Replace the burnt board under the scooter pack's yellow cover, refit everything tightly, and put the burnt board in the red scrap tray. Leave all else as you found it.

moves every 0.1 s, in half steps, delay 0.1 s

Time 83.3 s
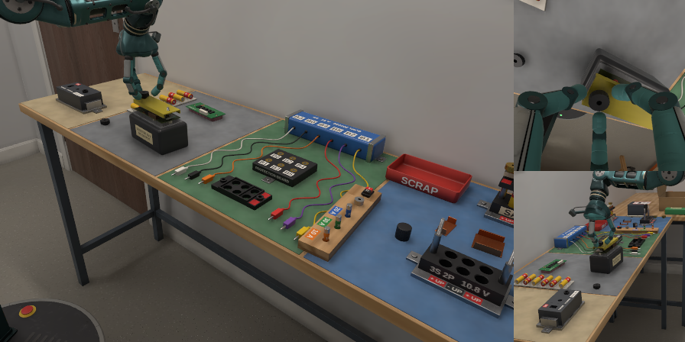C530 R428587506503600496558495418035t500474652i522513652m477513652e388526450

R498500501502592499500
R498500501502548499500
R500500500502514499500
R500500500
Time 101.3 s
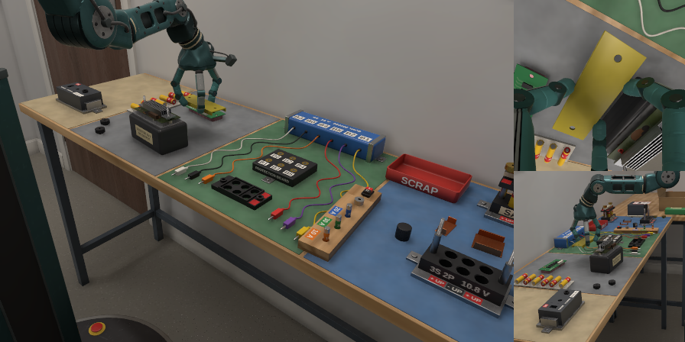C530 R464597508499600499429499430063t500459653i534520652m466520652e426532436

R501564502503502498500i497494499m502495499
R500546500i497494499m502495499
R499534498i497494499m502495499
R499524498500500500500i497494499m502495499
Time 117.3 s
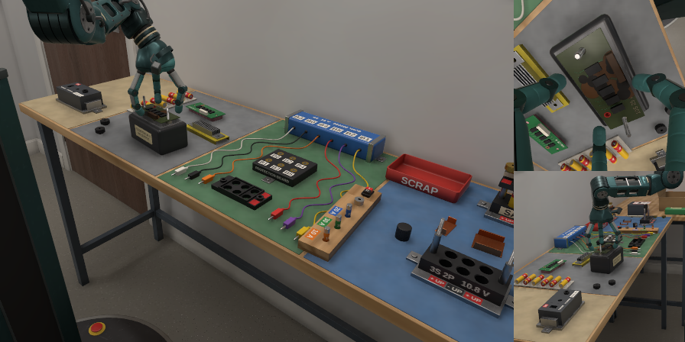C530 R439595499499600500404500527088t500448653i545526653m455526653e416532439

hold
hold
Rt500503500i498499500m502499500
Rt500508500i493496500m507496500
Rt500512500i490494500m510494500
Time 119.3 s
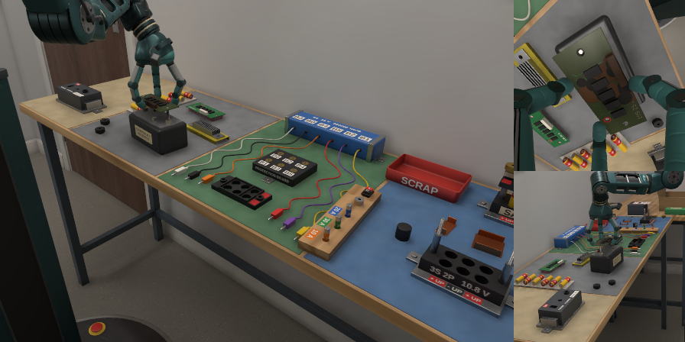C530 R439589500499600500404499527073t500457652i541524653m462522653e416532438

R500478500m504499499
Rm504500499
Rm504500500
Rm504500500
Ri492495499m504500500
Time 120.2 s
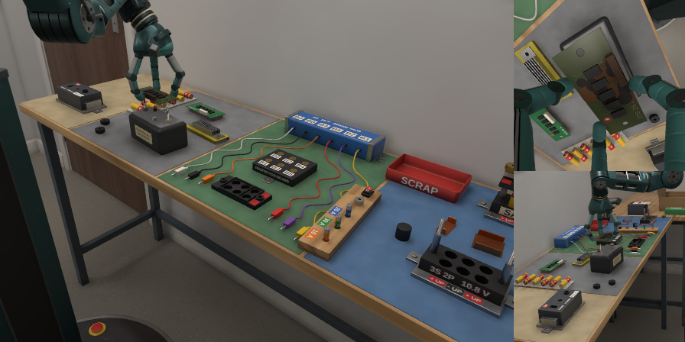C530 R439585500500600500404500526073t500457652i541524653m462522652e416532439

R502500499i492495499m504500500 B523501545
Ri492494499m504500500 B528501554
Ri492494499m504500500 B532502561
Ri492494498m504500499 B536502569
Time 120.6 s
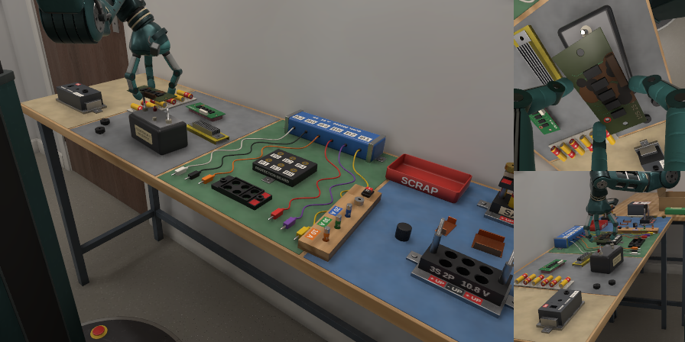C530 R436585502500600500401500516073t500457652i541524653m462522652e421532440

R501500502i493494498m504500499 B538503574
Ri493494498m504501499 B541503578
Ri493494499m504501500 B543503582
Ri493494499m504501500 B544503583
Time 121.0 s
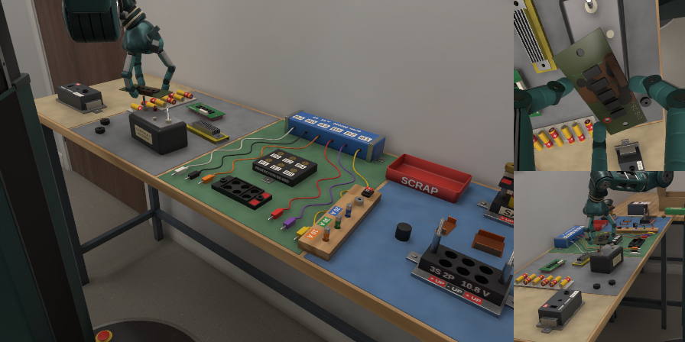C530 R430585507500600500400500493073t500457652i541524652m462522652e429532443

R500500500i493494499m504501500 B544504586
Ri493494499m504501500 B543504586
Ri493494499m504501499 B543504582
Ri493494499m504501499 B541503577
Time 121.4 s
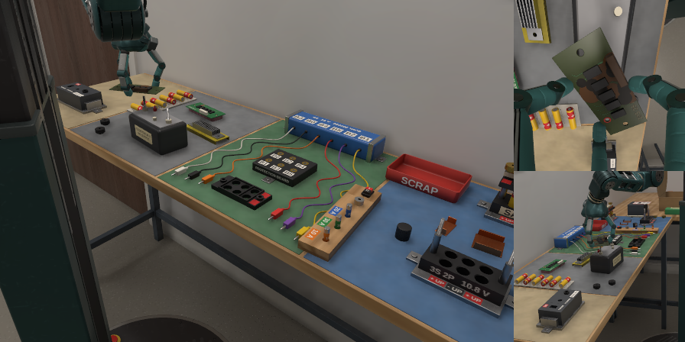C530 R423585511500600500405500469073t500457652i541524652m462522652e437532448

Ri493494499m504501499 B539503573
Ri493494499m504501500 B536503569
Ri493494499m504501500 B532502562
Ri493494499m504501500 B528502553
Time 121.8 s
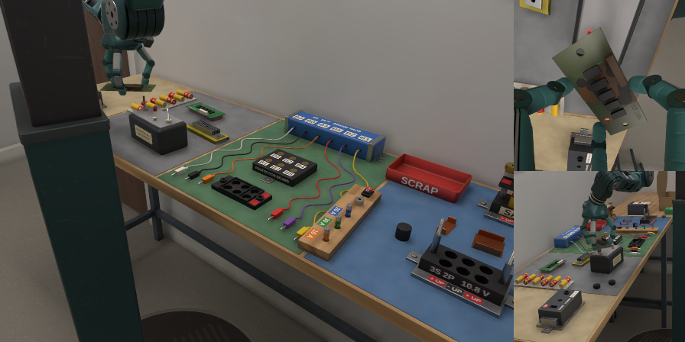C530 R416585513500600500414500449073t500457652i541524652m462522652e444532454

Ri493494499m504501500 B523502544
Ri493494499m504501500 B519501536
R500500500i493494499m504501500 B514501526
Ri493494499m504501499 B508501516
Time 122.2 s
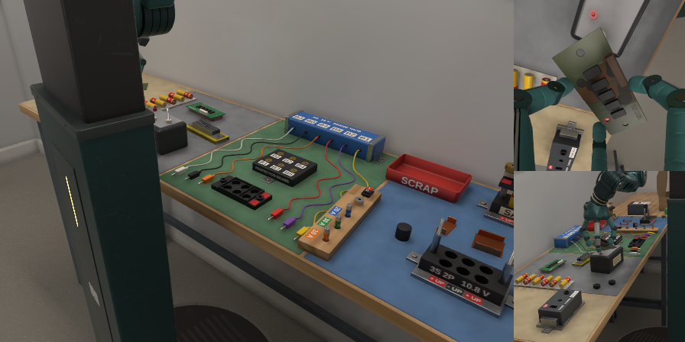C530 R412585513500600500422500438073t500457652i541524652m462522652e447532459

Ri493494499m504501499
Ri493494499m504501499
R499498498i493494499m504501500
Ri493493499m504501500
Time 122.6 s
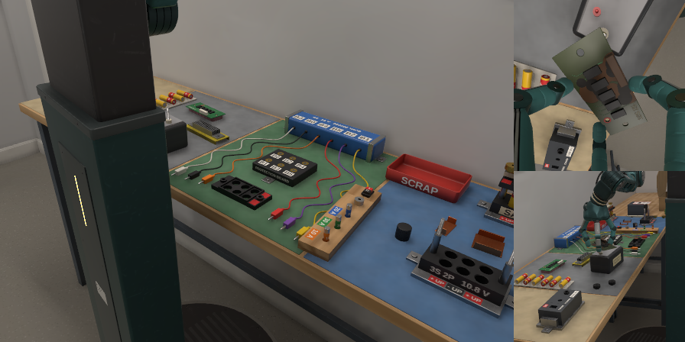C530 R411585513500600500423500436073t500457652i541524652m462522652e448532460

Ri493493499m504501500
Ri493493499m504501500
Ri493493499m504501500
Ri493493499m504501500
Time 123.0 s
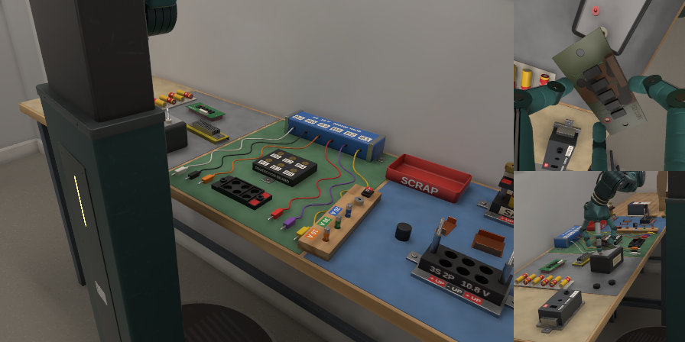C530 R411585513500600500423500436073t500457652i541524652m462522652e448532460

Ri493493499m504501499
Ri493493499m504501499
Ri493493499m504501499 B500500500
R518496505500502500500i493493499m504501500
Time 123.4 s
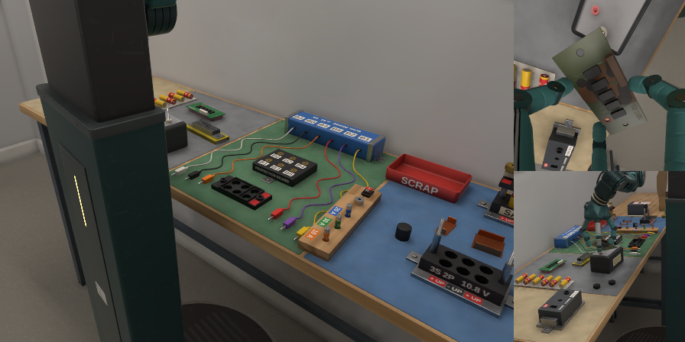C530 R411585513500600500423500436073t500457652i541524652m462522652e448532460

R543490510500506500500i493493499m504501500
R572490514500510500500i493493499m504501500
R595496516500512500500i493493499m504501500
R611500514500512500500i493493499m504501500
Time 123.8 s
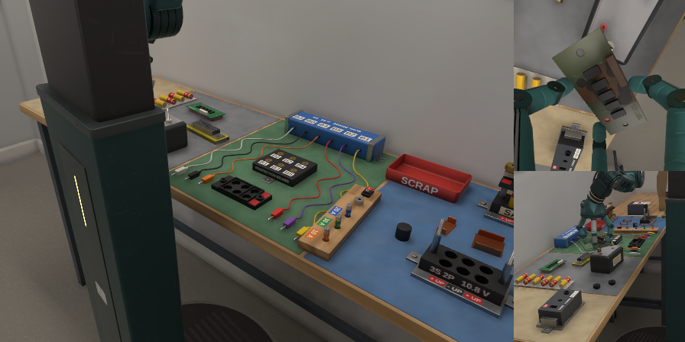C530 R418583515500600500421500439073t500457652i541523652m462522652e452533459

R616500511500512500500i494493499m504501500
R614500505500514500500i494493499m504501500
R614500501502514499500i494493499m504501499
R613500496501514497500i494493499m504501499
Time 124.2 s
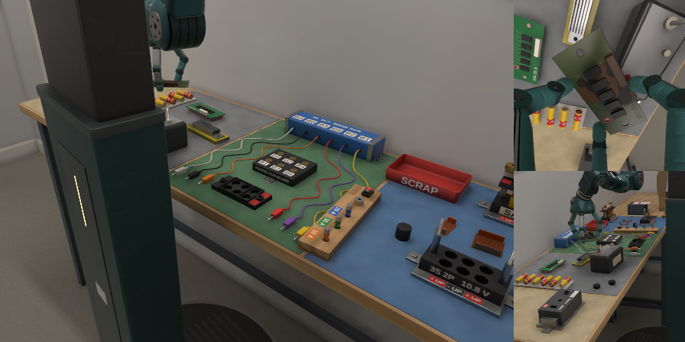C530 R441583517499600500416499446073t500457652i541524652m462522652e463537454

R613498492501514497500t500503499i494493499m504501499
R612498487500514500500i494493499m504501500
R613500482500514500500i493493499m504501500
R612500480501514497500i493493499m504501500
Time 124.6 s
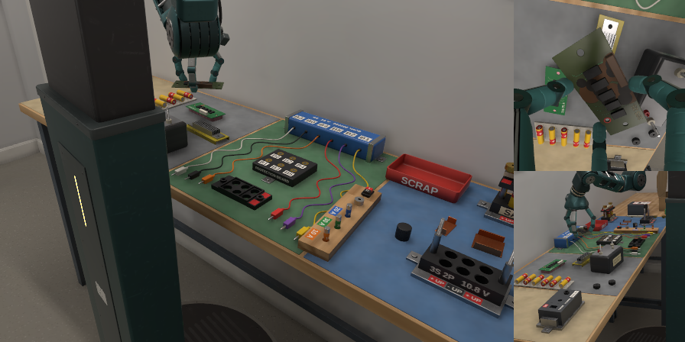C530 R465583516499600500411499455073t500457652i541524652m462522652e472539447

R611500476501514497500t500502500i493493499m504501500
R609500472501514497500i493493499m504501500
R610500470499514498500i493493499m504501500
R609500468499514498500i493493499m504501500
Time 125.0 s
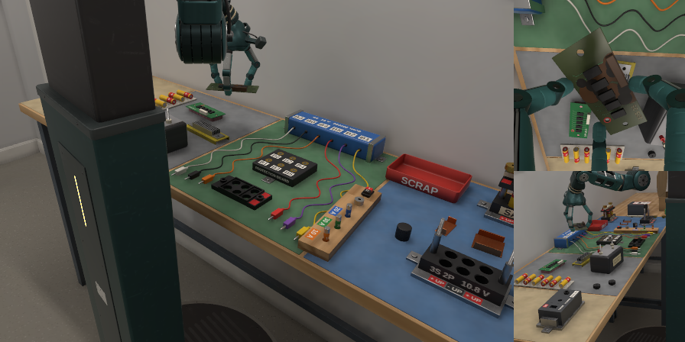C530 R488583511500600500407500464073t500457652i541524652m462522652e475540440

R609500465501514497500i493493499m504501500
R607500462501514497500i493493499m504501500
R606500460499514498500i493493499m504501500
R605500456499514498500i494493499m504501499
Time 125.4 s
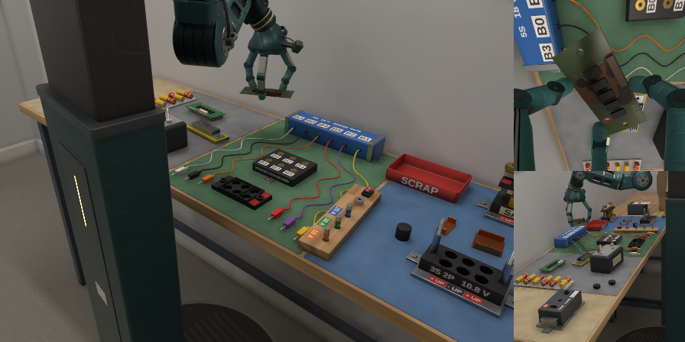C530 R510583504500600500404500473073t500457652i541524652m462522653e476540437

R605500456502514499500i494493499m504501499
R604498454502514499500i494493499m504501499
R603498452499514498500i493493499m504501500
R602500451499514498500i493493499m504501500
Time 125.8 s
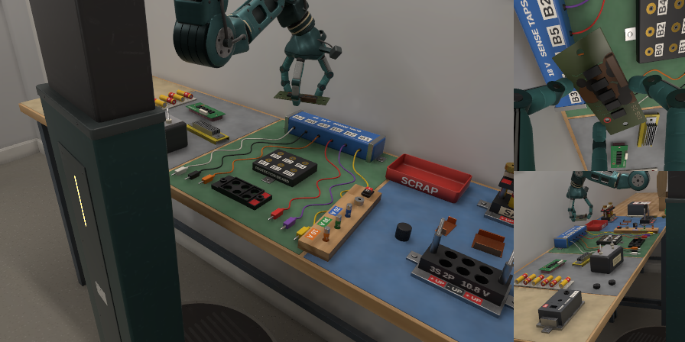C530 R532583495499600500401499483073t500457652i541524652m462522652e477540439

R601500449499514498500i494493499m504501500
R601500446499514498500i494493499m504501500
R601498446499512498500i494493499m504501500
R599498443499512498500i493493499m504501500
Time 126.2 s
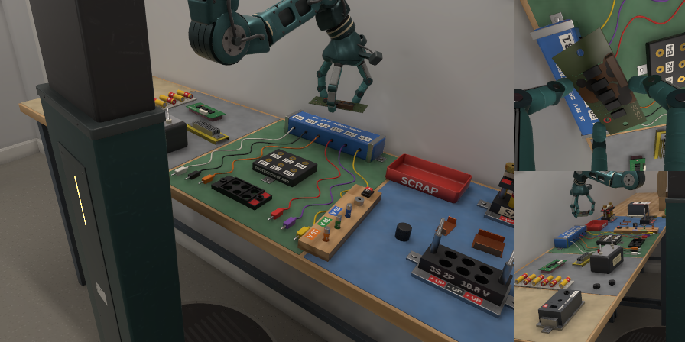C530 R552583484499600500400499493073t500457652i541524652m462522652e484539443

R598498441499514498500i493493499m504501499
R598500441499514498500i494493499m504501499
R596502442499514498500i494493499m504501499
R594508439501514497500i494493499m504501500
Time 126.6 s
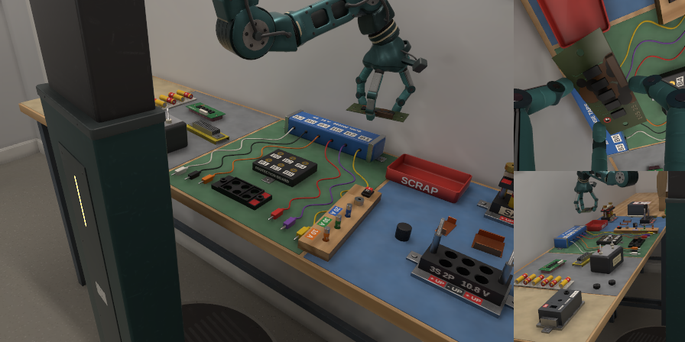C530 R573583472499600500400499502073t500457652i541524652m462522652e497537446

R592518440501514497500i493493499m504501500
R586536442499512498500i493493499m504501500
R578556447499512498500i494493499m504501500
R557570459499510498500i494493499m504501500
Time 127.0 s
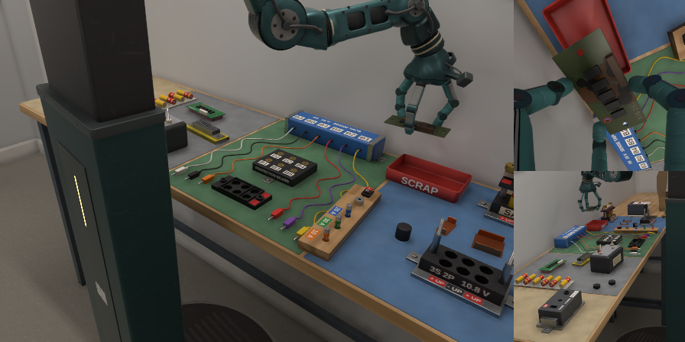C530 R592587460499600500401499512073t500457652i541524652m462522652e511532446

R538576474i494493499m504501500
R518568488i494493499m504501499
R507554496i494493499m504501499
R498532501i494493499m504501499
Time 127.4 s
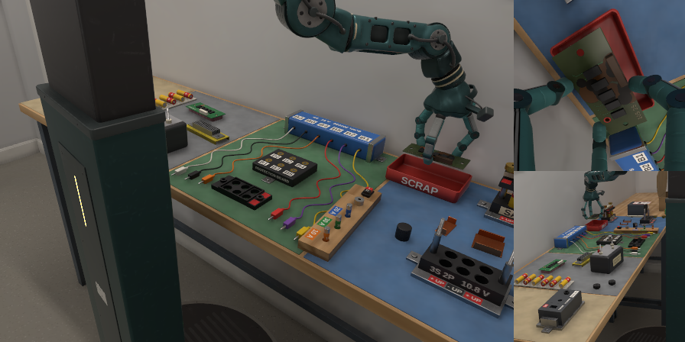C530 R601602454499600499401499516073t500457652i541524652m462522653e521526445

R499514503i494493499m504501500
Ri494493499m504501500
Ri494493499m504501500
R498500501500502500500i494493499m504501500
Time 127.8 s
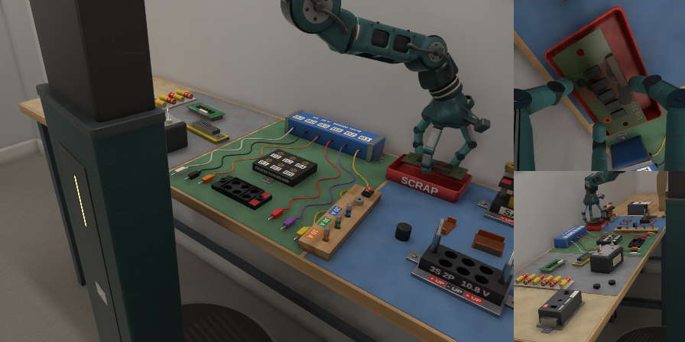C530 R601606454500600499401500516073t500457652i541524652m462522652e523525445

R493500500i494493499m504501500
R488500501502502499500i494493499m504501500
R488508501502502499500i494493499m504501499
R494518499i494493499m504501499
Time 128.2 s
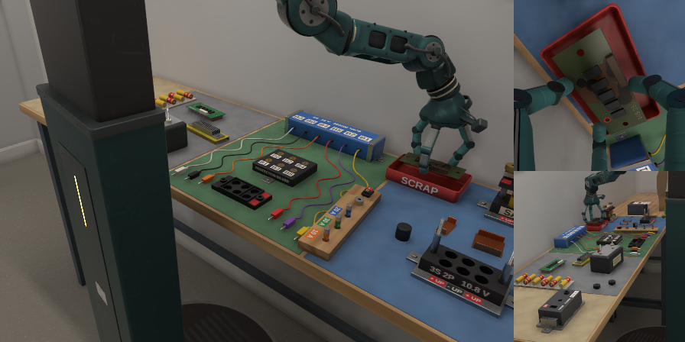C530 R600606454501600500402501517073t500457652i541524652m462522653e521526445

R497524499i494493499m504501499
R500520500i494494499m503501500
R501512502t500501500i497497500m502500500
Rt500499500i501500500m500500501
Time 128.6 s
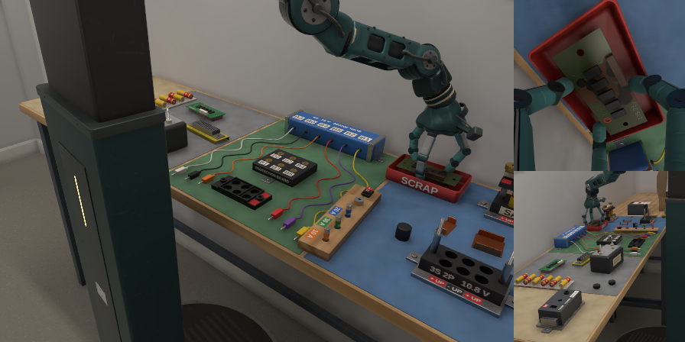C530 R599611454500600500402500518073t500457652i541524652m462522652e522525445

R500500500m499500500
Rt500498500i501501500m498501500
Rt500497500i501501500m498501500
Rt500496500i503502500m497502500
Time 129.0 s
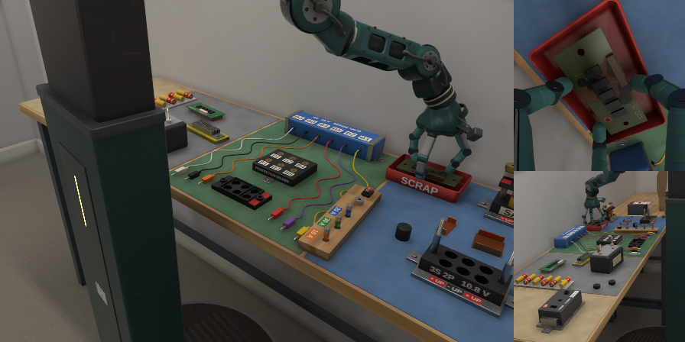C530 R599611454501600500402501518076t500455652i543525653m461523653e523525446

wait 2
Rm498501500
Ri503502500m498501500
Rm497501500
hold
Ri504502500
hold
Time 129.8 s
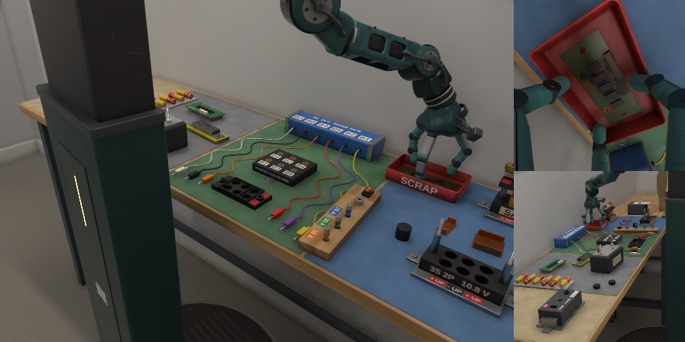C530 R599611454500600500402500518080t500452652i543525653m459524652e523525446

Rm497502499
R500480500t500492500i510506499m491505499
R500454500500498500500t500490500i511506499m490506499
R486428505500494500500t500492500i508504499m493504500
R466414513500488500500t500498500i499499500m500500501
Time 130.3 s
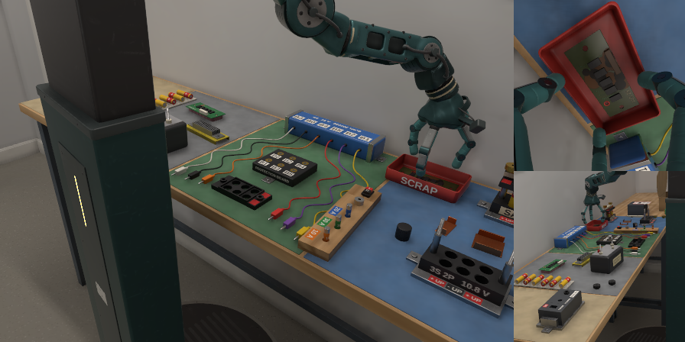C530 R599605454501600500401501517098t500445652i552530652m451528652e521527445

R442418529501484502500t500501500i495497501
R423436543499484503500
R409458551499484503500t500501500m502499500
R404474555498484501500
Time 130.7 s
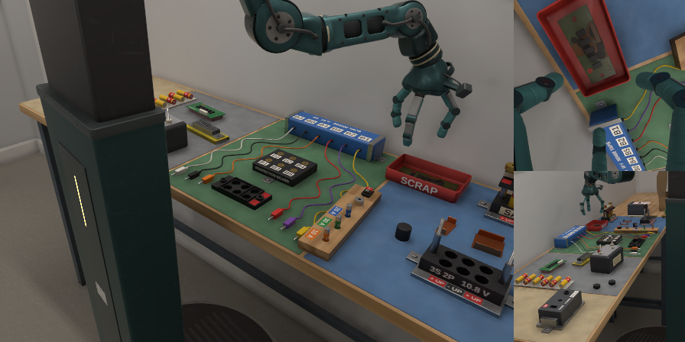C530 R587589460500600500400500507095t500445652i548528653m452528653e507533444

R404486558500484500500
R402494559501484502500
R401498557501482502500
R402500559501482502500
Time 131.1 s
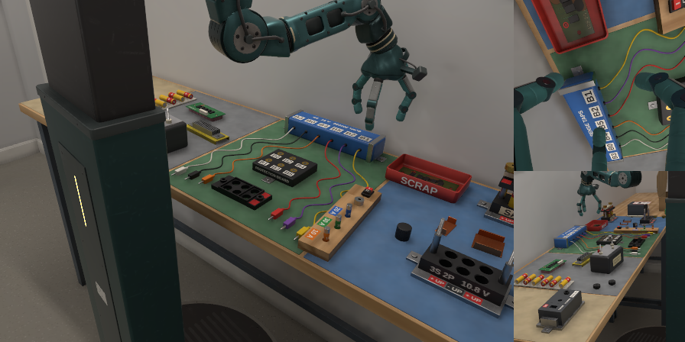C530 R569587470501600500400501497093t500445652i548528653m453527652e491538443

R404500558501484502500
R405500559499484503500
R405500559499484503500
R404500562501484502500
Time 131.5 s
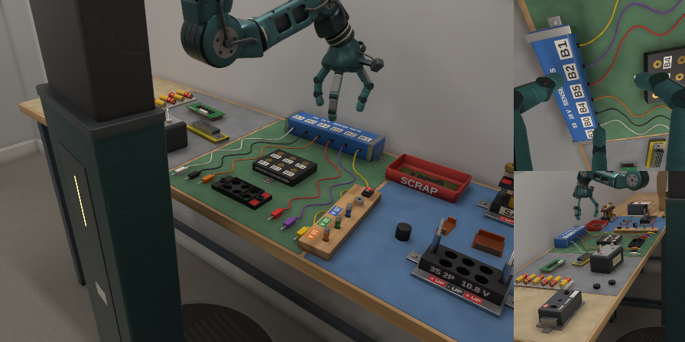C530 R547586484500600500401500483093t500445652i548527653m453527652e480540440

R406500561501484502500
R406502561501484502500
R407502563501484502500
R407500565501484502500
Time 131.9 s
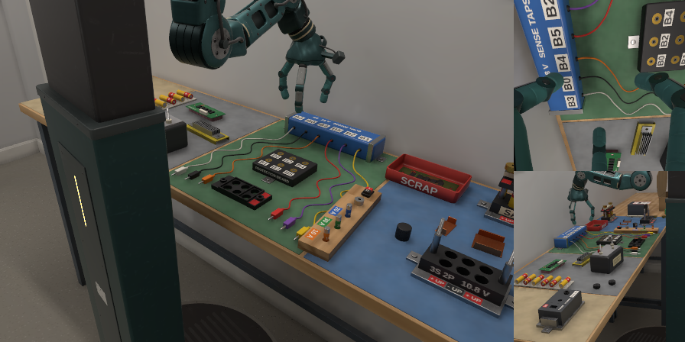C530 R527587496500600500404500472093t500445652i548527653m453527652e476540436

R407500565501484502500
R407500565501484502500
R408500564501484502500
R409498566501484502500
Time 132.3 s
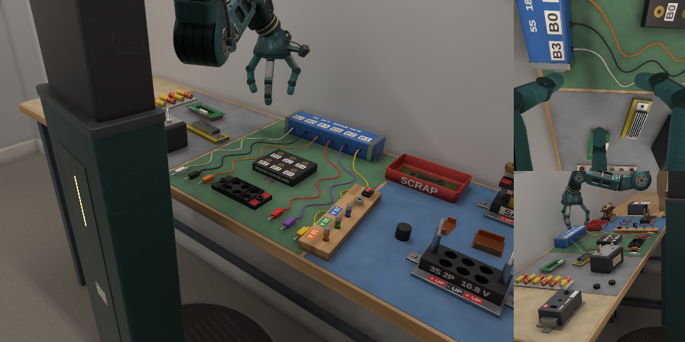C530 R508587509501600500408501461093t500445652i548527653m453527652e476540438

R409500566499482503500
R409500569498482501500
R410500570501484502500
R412500569501484502500
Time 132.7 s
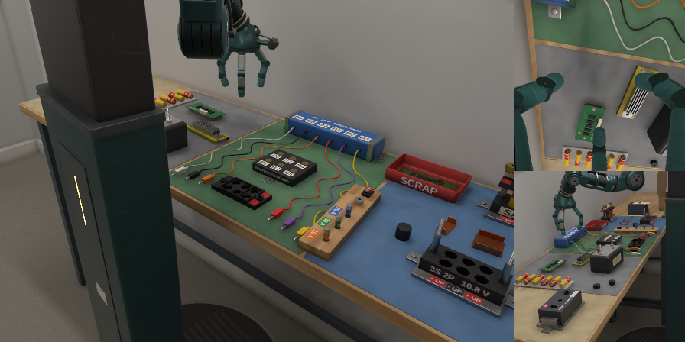C530 R492586521501600500412500452093t500445652i548527653m453527652e476539448

R412506566501484502500
R410512568500484500500
R415526564501484502500
R422540563501484502500
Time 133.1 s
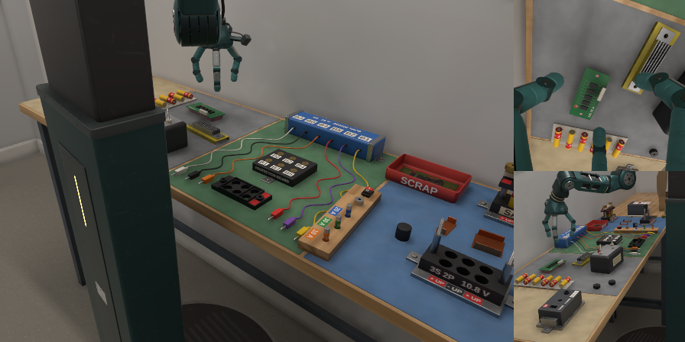C530 R471588537501600500419501441093t500445652i548527653m453527652e471536460

R441552549501486502500
R462558533501488502500
R482554517501490502500
R494542506
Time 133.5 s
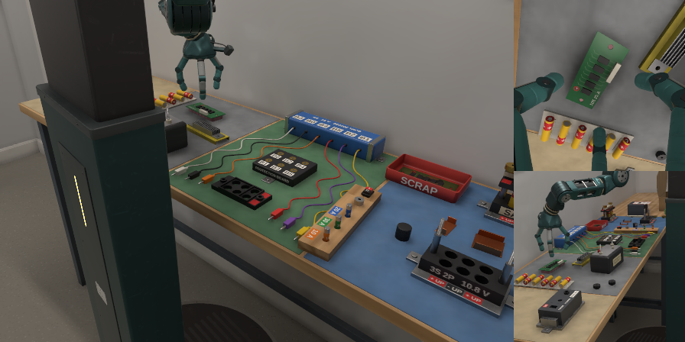C530 R460599546500600500425500433093t500445652i548527653m453527652e465532471

R501526502
hold
hold
hold
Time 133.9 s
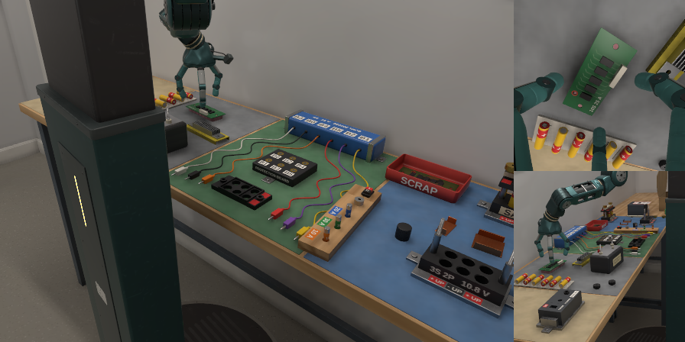C530 R460604546500600500426500432093t500445652i548527653m453527652e465531473

R501516497500498500500t500501500i499500500m501499500
R502532496t500502500i497499500m503498500
R501540497t500506500i493496500m508496500
R500536500t500501500i499499500m501499500
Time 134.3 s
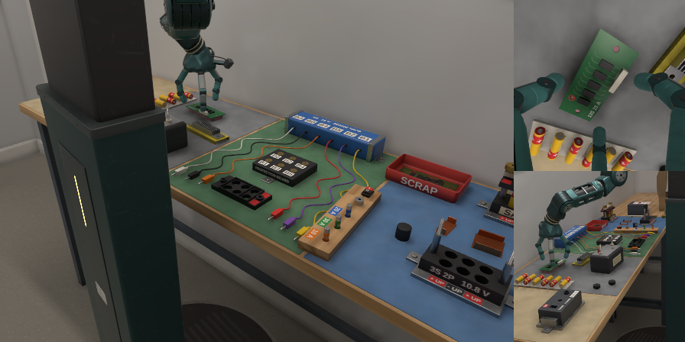C530 R460608546500600500427500432090t500446652i546527653m454526652e465531473

R500530500t500501500
R500522500t500499500
R500512500
hold
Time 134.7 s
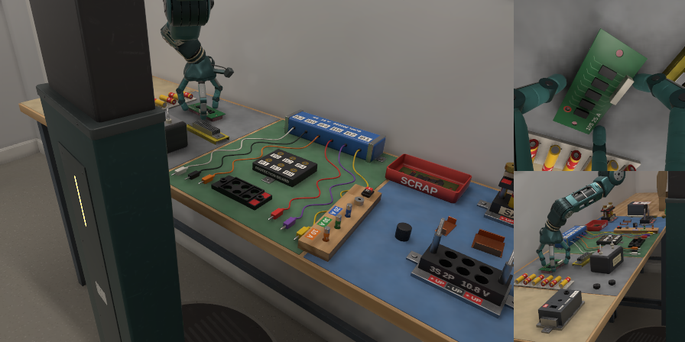C530 R460614546500600500427500432087t500448652i545526653m455526652e464529476

hold
Rt500503500i498499500m502499500
Rt500508500i493496500m507496500
Rt500512500i490494500m510494500
Rt500502500i497498500m503498500
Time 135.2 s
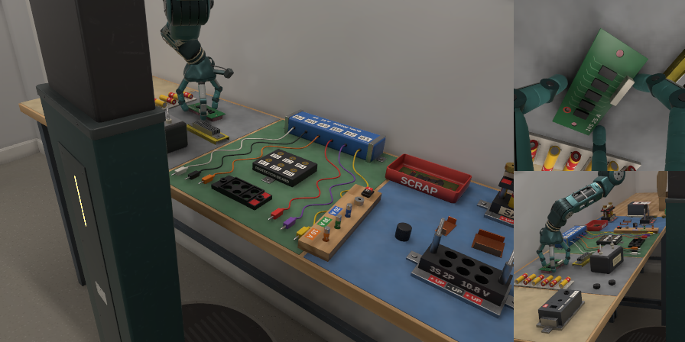C530 R460614546500600500427500432083t500451652i544525653m457525652e464529476

Rt500504499i495497499m506497499
Rt500505499i495497499
Rt500508499i494496499m507496499
Rt500508499i494496499
Ri495497499
Ri496497499m504497499
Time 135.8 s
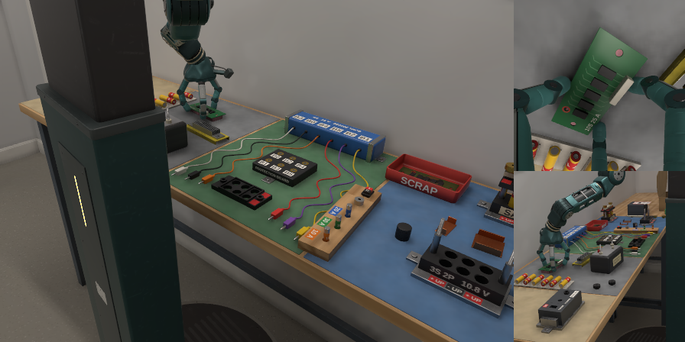C530 R460614546500600500427500432072t500453652i538522652m463522652e464529476

Ri496497499m504497499
R500498500i496496499m504497499
R500490500i497496499m503496499
R500480500i497496499m503496499
R500472500i497496499m503496499
R502468499i497496499m503496499
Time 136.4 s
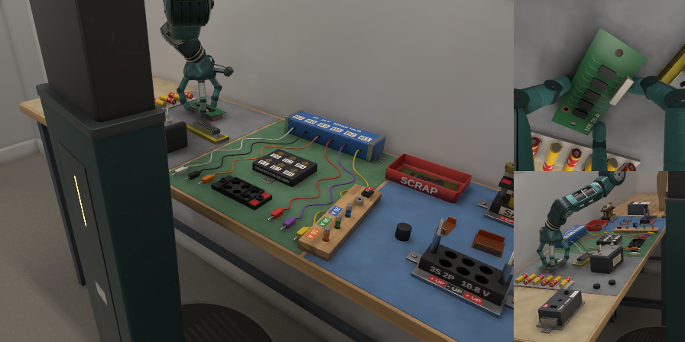C530 R460612546500600500427500432072t500453652i538522652m463522652e464530475

R502478499i497495500m503495500
Ri498495500m503495500
Ri498495500m503495500
Ri498495499m502495499
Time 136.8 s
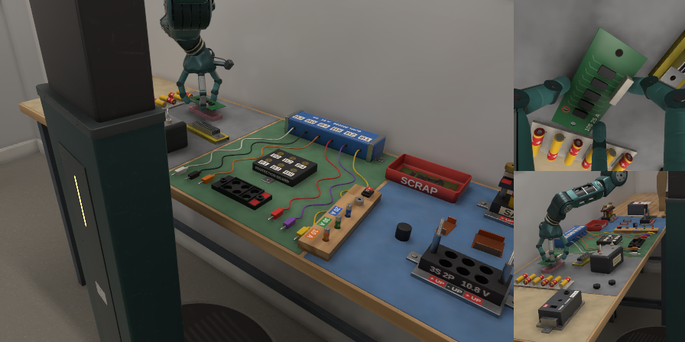C530 R460608546500600500427500432072t500453652i538522652m463522652e465531473

R500494500i498495499m502495499
R496472498500492500500i498495499m502495499
R492448491499482498500i498495499m502495499
R478426481500472500500i498495499m502495499
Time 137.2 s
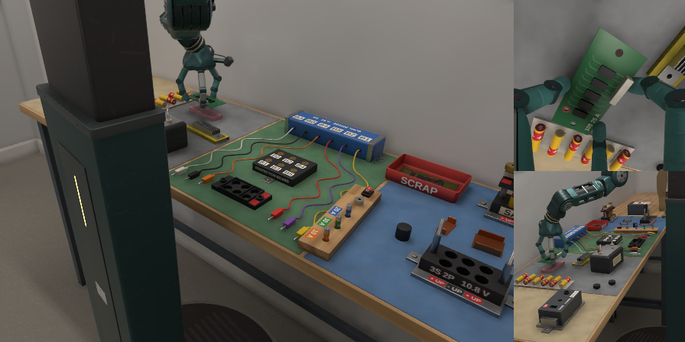C530 R459604546500600500430500429072t500453652i538522652m463522652e465531472

R463418467500466500500i498495499m502495499
R445426450500464500500i498495500m502495500
R434442438497464499500i498495500m502495500
R425458432497464499500i498495500m502495500
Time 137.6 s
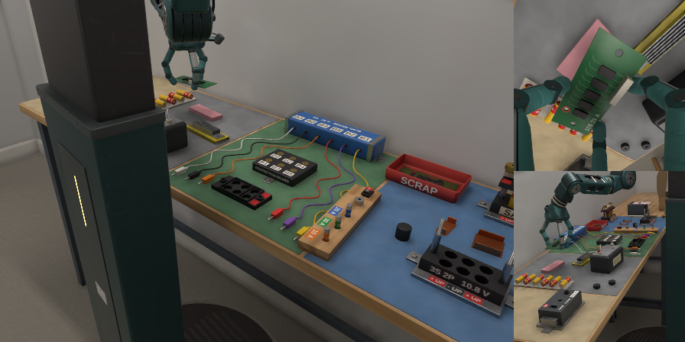C530 R451589538500600501448501415073t500453652i538522652m462522652e466535463

R421470430498462501500i498495499m502495499
R419480427498462501500i498495499m502495499
R419488427498464501500i498495499m502495499
R418494428498464501500i498495499m502495499
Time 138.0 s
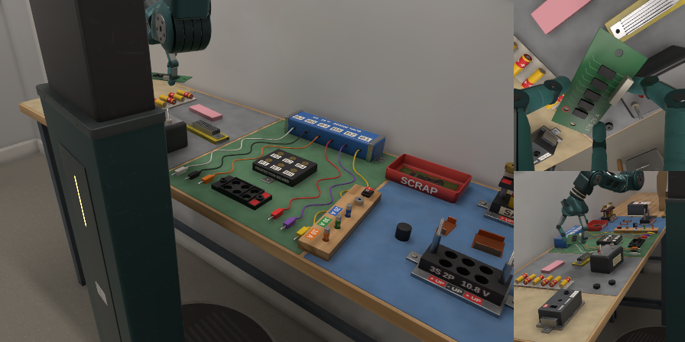C530 R435583523501600500472500404073t500453652i538522652m463522652e465537453

R421498430498466501500i498495500m502495500
R433498439498470501500i498495500m502495500
R446500452498476501500i498495500m502495500
R469500472498486501500i498495499m502495499
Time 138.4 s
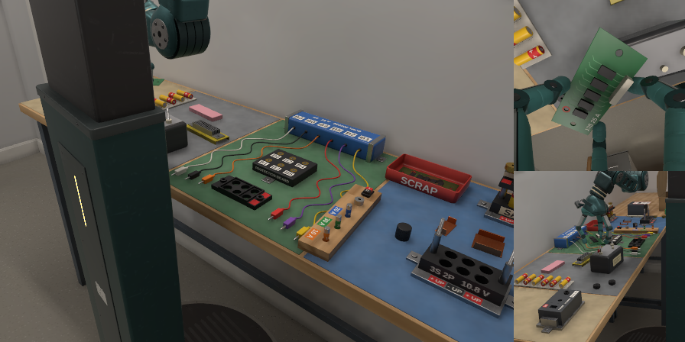C530 R420582510501600500495500400073t500453652i538522652m462522652e465538447

Ri498495499m502495499
R500500500i498495499m502495499
Ri498495500m502495499
Ri498495500m502495499
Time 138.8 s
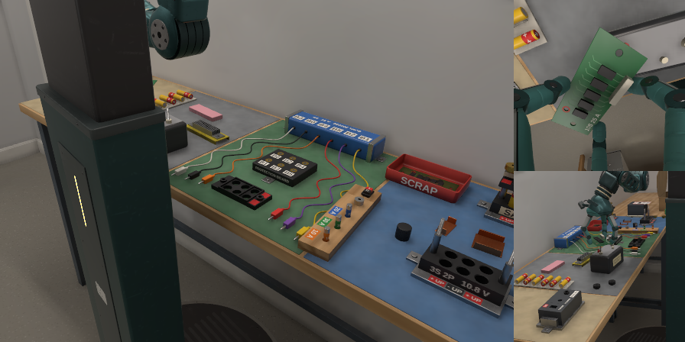C530 R417582507500600499499499400073t500453652i538522652m463522652e465538447

Ri498495500m502495500
Ri498495499m502495499 B499500497
Ri498495499m502495499 B494500490
Ri498495499m502495499 B488500478
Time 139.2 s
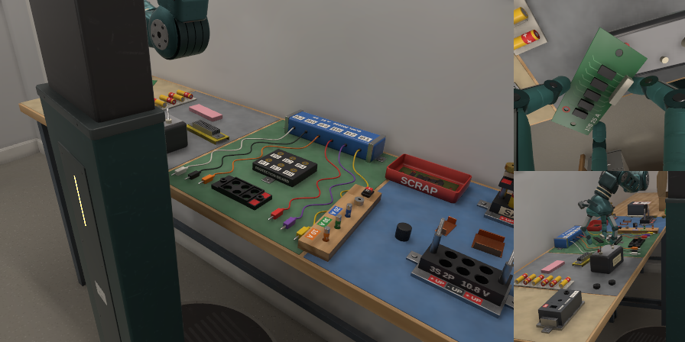C530 R418582508500600499498499400073t500453652i538522652m463522652e464538447

Ri498495500m502495500 B481501465
Ri498495500m502495500 B476501453
R498498497502500499500i498495500m502495500 B470501444
Ri498495499m502495499 B466502437
